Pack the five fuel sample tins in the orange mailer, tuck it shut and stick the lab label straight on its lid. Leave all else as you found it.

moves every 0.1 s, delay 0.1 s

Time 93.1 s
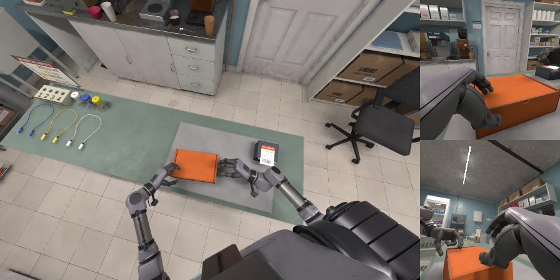C569 R515679278409541508471425559041t515518624i523574625m505575625r489540566l473537559e606637207 L455693273566574516487532406054t515486624i524420625m505416625r489460566l473462559e454651172

Lm500504500
hold
Rt500502500i500498500m500498500 L500501499
Rt500504500i500495500m500495500 L500498499
Rm500495500 L500493499
Rt500504500 L500486500499500500500
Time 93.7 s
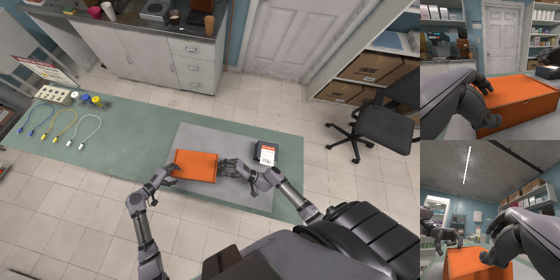C569 R515679278409541508471425559036t515521624i523571625m505571625r489540566l473537559e606637207 L455692273566574516487532406052t515486624i524420625m505419625r489460566l473462559e454651172

Rt500501500 L500481501m500499500
Rt500499500 L500481501
Rt500502500 L500485500m500500501
Rt500504500i500498500m500498500 L500491500m500501500
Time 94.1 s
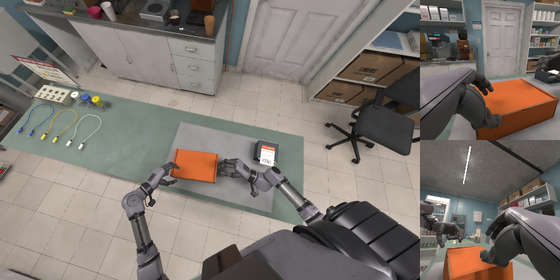C569 R515679278409541507471425559032t515522624i522570625m505569625r489540566l473537559e606637207 L455685273565574516487531406052t515486624i524420625m505419625r489460566l473462559e454651171

Rt500499500i500499500m500500501
Rt500500501i500501500m500501500
Ri500501500m500501500
Rt500501500 B499501498
B494504486
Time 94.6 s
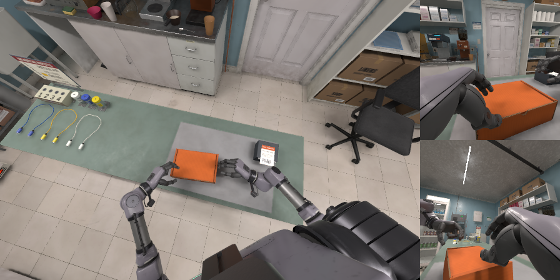C569 R515679278409541508471425559031t515524625i522569625m505569625r489540566l473537559e606637207 L455684273565574516487531406052t515487624i524420625m505420625r489460566l473462559e454651171

B488509468
B483513456
B483513455
L500500499 B488509467
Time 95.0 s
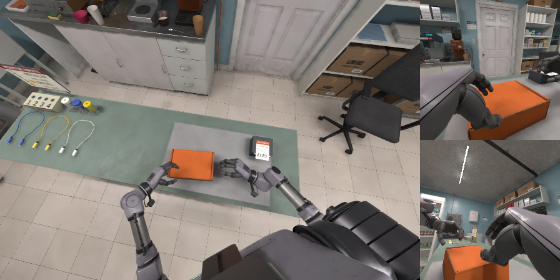C569 R513680283409541508472425559030t515524624i522569625m505569625r489540566l473537559e604637212 L453684279566574515486531406052t515487624i524420625m505420625r489460566l473462559e451651177

R500500502 B495504485
hold
hold
hold
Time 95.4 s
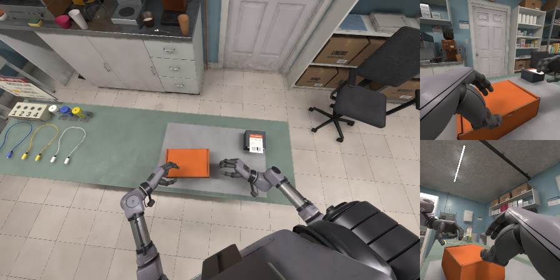C569 R518680280409541506470425558030t515524624i522569625m505569625r489540566l473537559e610637212 L458684274565574517489531406052t515487624i524420625m505420625r489460566l473462559e459651172

hold
hold
R499500505499501499500
R498499512497503497500
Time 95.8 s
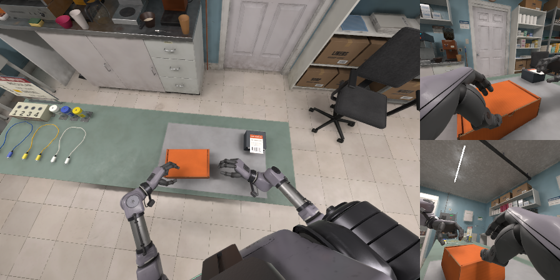C569 R518680280409541506470425558030t515524624i522569625m505569625r489540566l473537559e610637211 L458684274565574517489531406052t515487624i524420625m505420625r489460566l473462559e459651172

R497495523495506493500
R499493530493509489500
R503491527494510489500
R507491520495509491500
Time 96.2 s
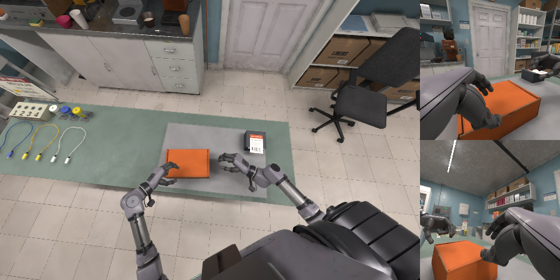C569 R517679289414550510468432566030t515524624i522569625m505569625r489540566l473537559e611637212 L458684274565574517489531406052t515487624i524420625m505420625r489460566l473462559e459651172

R508491516496508492500
R508491517496509492500
R511490516496510492500
R518488513496511490500
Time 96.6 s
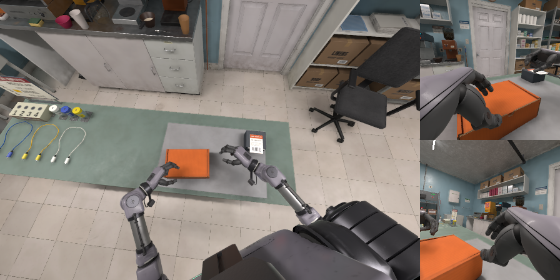C569 R521675298423561516468441574030t515524624i522569625m505569625r489540566l473537559e607637207 L458684274565574517489531406052t515487624i524420625m505420625r489460566l473462559e459651172

R524486511496512489500
R529486509497514488500
R537486505498517486500
R544486500499519485500
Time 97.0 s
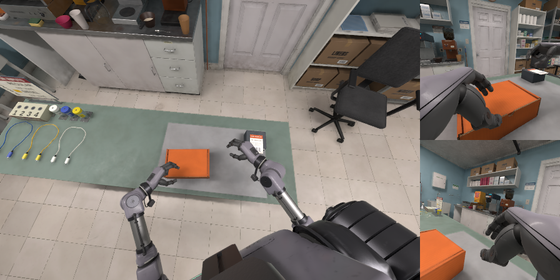C569 R531669303436573524473449582030t515524624i522569625m505569625r489540566l473537559e601637199 L458684274565574517489531406052t515487624i524420625m505420625r489460566l473462559e459651172

R537491496501516488500
R526497495502512491500
R521501495502510493500
R521501495501509493500
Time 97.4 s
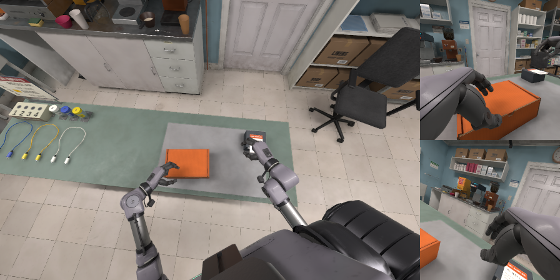C569 R547665303456582537484453587030t515524624i522569625m505569625r489540566l473537559e602632190 L458684274565574517489531406052t515487624i524420625m505420625r489460566l473462559e459651172

R521501496502509493500
R517502497502508495500e533484509
R511505496503506496500e536484514
R508506496504505497500
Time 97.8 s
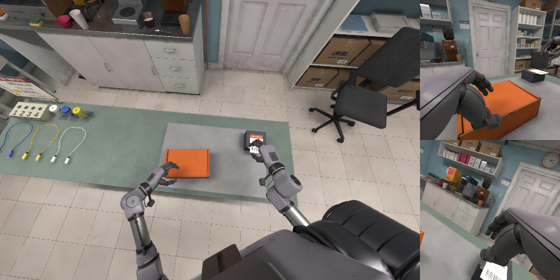C569 R556666302469585543490452587030t515524624i522569625m505569625r489540566l473537559e611626190 L458684274565574517489531406052t515487624i524420625m505420625r489460566l473462559e459651172

R507505497503504497500
R509504497503505497500
R509505497503505497500
R510505497503505497500
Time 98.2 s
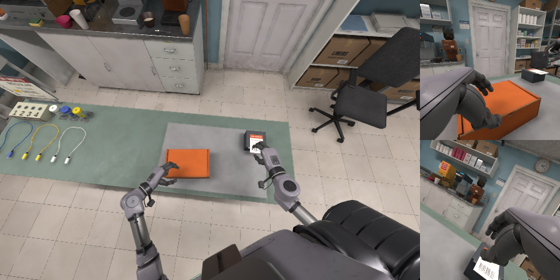C569 R560668300477584550494448585030t515524624i522569625m505569625r489540566l473537559e619622193 L458684274565574517489531406052t515487624i524420625m505420625r489460566l473462559e459651172

R510506497503505497500
R514518497508509494500
R519535496514513490500
R513544497517512490500
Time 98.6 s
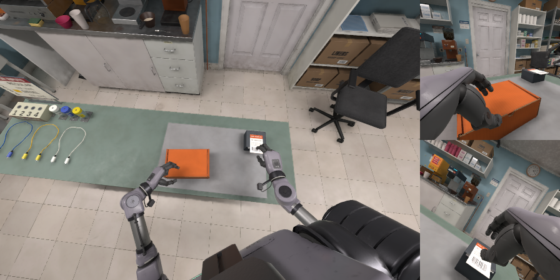C569 R565672299488581558499442581030t515524624i522569625m505569625r489540566l473537559e618621192 L458684274565574517489531406052t515487624i524420625m505420625r489460566l473462559e459651172

R505545500517509492500
R499536503513505495500
R497527503509502497500
R499514502
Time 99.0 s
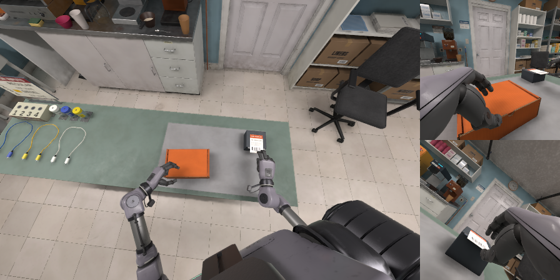C569 R569690300506565576502424565030t515524624i522569625m505569625r489540566l473537559e606632194 L458684274565574517489531406052t515487624i524420625m505420625r489460566l473462559e459651172

R500506501501500500500
R500501500500500500500
hold
R500500500
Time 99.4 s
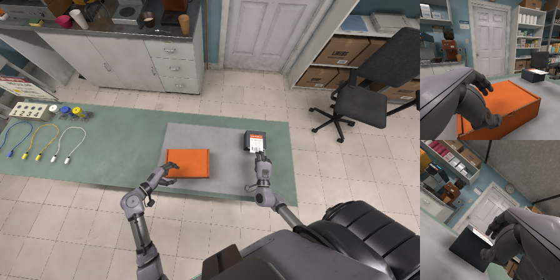C569 R569693300507561579502421561030t515524624i522569625m505569625r489540566l473537559e603635196 L458684274565574517489531406052t515487624i524420625m505420625r489460566l473462559e459651172

hold
hold
R500500502
R500500504
R501500508
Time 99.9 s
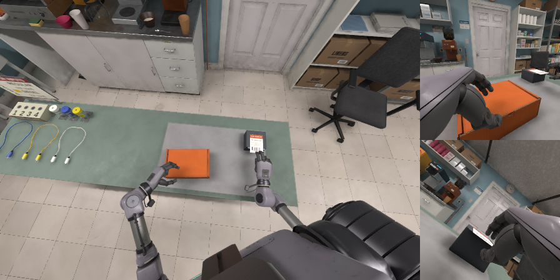C569 R569693301507562578501421562030t515524624i522569625m505569625r489540566l473537559e603635196 L458684274565574517489531406052t515487624i524420625m505420625r489460566l473462559e459651172

R501500511t500501500i500499500m500499500
R501501513t500505500i500496500m500495500
R502502514i500495500m500495500
R502501512t500505500i500495500m500494500
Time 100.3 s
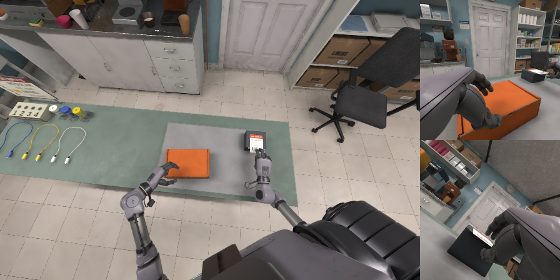C569 R569694305507562578501421562027t515526624i522568625m505568626r489540566l473537559e603636200 L458684274565574517489531406052t515487624i524420625m505420625r489460566l473462559e459651172

R501500508500500499500t500504500i500495500m500494500
R500500504t500504500i500495500m500494500
Rt500504500i500495500m500494500
R500499501t500504500i500495500m500494500
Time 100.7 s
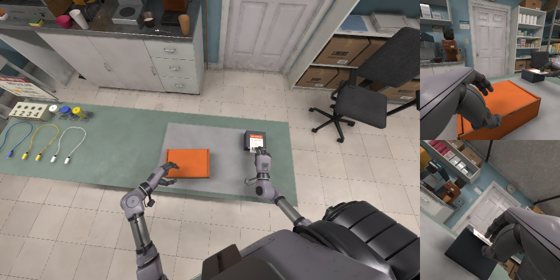C569 R570694309508561578501421562014t515532624i522561625m505560626r489540566l473537559e604637203 L458684274565574517489531406052t515487624i524420625m505420625r489460566l473462559e459651172

R500498500t500504500i500495500m500494500
R500497500t500505500i499495500m500494500
R500498500t500505500i499494500m500499499
R500498501t500506500
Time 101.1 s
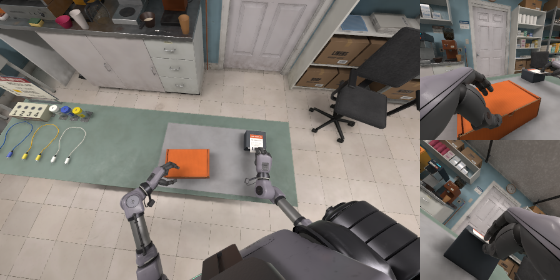C569 R570693309508561578501421562004t515536625i521555626m505554627r489540566l473537559e604637202 L458684274565574517489531406052t515487624i524420625m505420625r489460566l473462559e459651172

R500498501t500503499i500498499m500497498
R501498502t501506498i500495498m500494499r500500499
Rt501510496i499493497m500493498r500500497l500500498
R500500500t502514495i499491497m500493497
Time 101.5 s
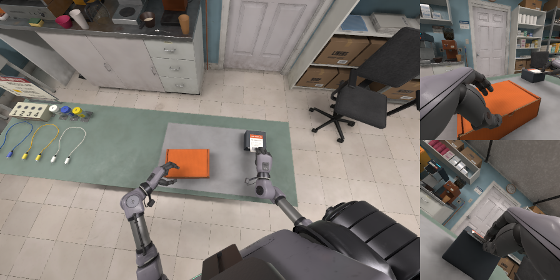C569 R570692309508561579501421562000t515538625i521553626m505552625r489540566l473537559e604637202 L458684274565574517489531406052t515487624i524420625m505420625r489460566l473462559e459651172

Rr500500497l500500497
Rm500493496r500500497
Rr500500497l500500498
Rr500500497l500500498
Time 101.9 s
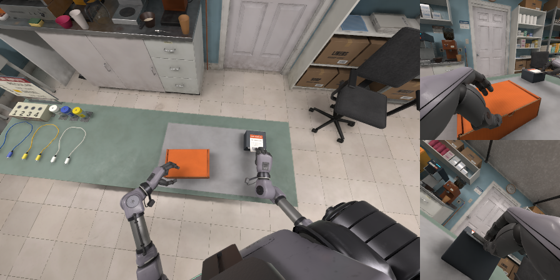C569 R570692309508561579501421561000t515540624i521552626m505551625r489540562l473537556e604637202 L458684274565574517489531406052t515487624i524420625m505420625r489460566l473462559e459651172

hold
Rr500501497l500501498 Lt500499500i500501500m500501500
R500499500 Lt500496500i500504500m500504500
R500498501 L499499501501501500500t500495500i500505500m500505500
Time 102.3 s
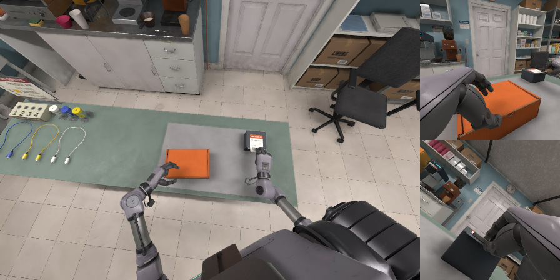C569 R570692309508561579501421561000t515540624i521552626m505551625r488541558l473538553e605637202 L458684274565574517489531406051t515486624i523420625m505420625r489460566l473462559e459651172

R500494502499499500500r500501499l500501498 L499499504502501500500t500495500i500504500m500505500
R500490503 L498499506502501501500t500496500i500504500m500505500
R501484505 L499499506503502501500t500496500i500504500m500505500
R501480506500500501500r500501499l500501499 L498498506504503501500t500496500i500504500m500505500
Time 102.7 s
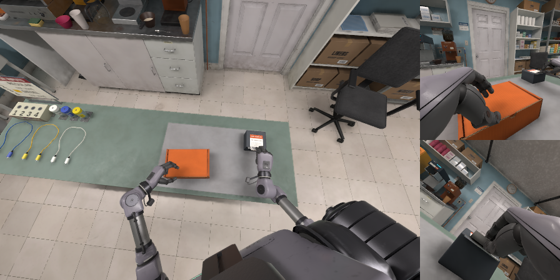C569 R570689310507562578500422562000t515540624i521551625m505551625r488542557l472539552e606636202 L457683276565574518488533406040t515481624i523426625m505426625r489460566l473462559e458651174

R501474506 L497498508505502501500t500496500i500504500m500505500
R500470506 L497499508504502501500t500496500i500504500m500505500
R499465506499498499500 L498500506504502501500t500496500i500503500m500505500
R496459508497495498500 L497500507504502501500t500496500i500504500m500505500
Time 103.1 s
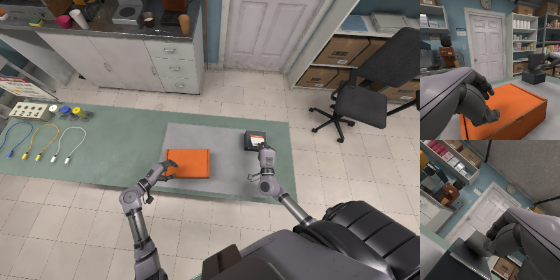C569 R570679313506562578501422562000t515540624i521552626m505551625r488543556l472540551e610633202 L456683279565574520484539409029t515476624i522431625m505433625r489460566l473462559e456651176

R489456511494489497500 L497500507504502501500t500495500m500505500
R481457513491484497500 L497499506505502502500t500495500i500504500m500505500
R477465511492483498500 L498500505504502502500t500495500i500504500m500505500
R476475508494484499500 L499500504503502501500t500496500m500505500
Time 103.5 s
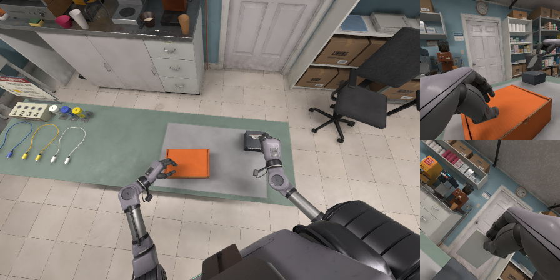C569 R564659318495571571485429569000t515540624i521552626m505551625r488543556l472540551e622627207 L455683282563574523480545413017t515470624i522436625m505440625r489460566l473462559e454651180

R477482507495486499500 L498499504t500495500i500504500m500503500
R478483506496487500500 L498500503502501501500t500495500i500504500
R480487504497489501500 L498500503502501501500i500504500
R483492502498492501500 Lt500499500i500500501
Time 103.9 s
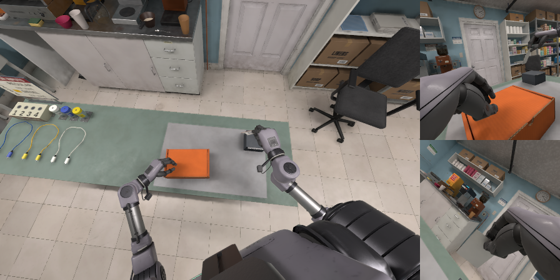C569 R555652320483575564472434570000t515540624i521552626m505551625r488543556l472540551e619629209 L454683284563574524477547415008t515465625i522440625m505444625r489460566l473462559e453651181

R483494501499492501500 L499499502501501500500t500495498i500501499m500502499
R483495501499491500500 L499499502502501500500t500499500i500501500m500500501
R484495502498491500500 L500500503i500502500m500499500
R483495501498492501500 L499500502501500501500
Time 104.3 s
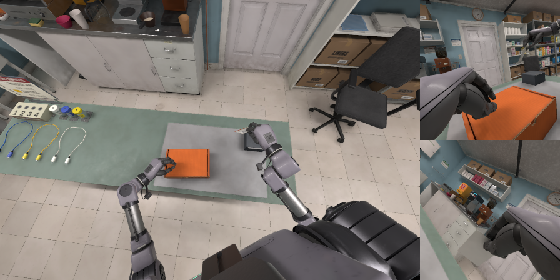C569 R547648321473576559464435567000t515540624i521552626m505551625r488543556l472540551e605638205 L454682285563573525476549416003t515461624i521442625m505445625r489460566l473462559e452651182

R474495500497487502500 L498499503502501501500t500501500
R459494499495479503500 L498499505504502501500i500501500
R449496496495474504500t501511496 L497499507504502501500
R445501490495472506500 L496498508504502502500
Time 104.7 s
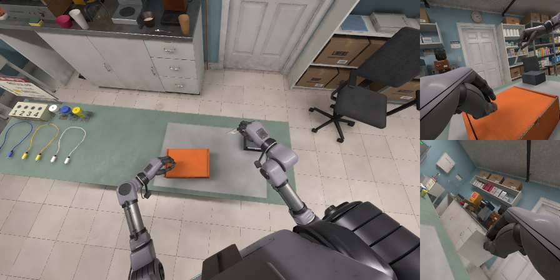C569 R534646320460578549453437562000t515540624i521552626m505551625r488543556l472540551e601642212 L453682286563573526474551418004t515463624i521443625m505443625r489460566l473462559e451651183

R448508485495472507500 L497499507504502502500
R450513481496472507500 L497499506504502502500
R454518478497474508500 L497499507504502501500
R455522475499475509500 L497500506504503501500
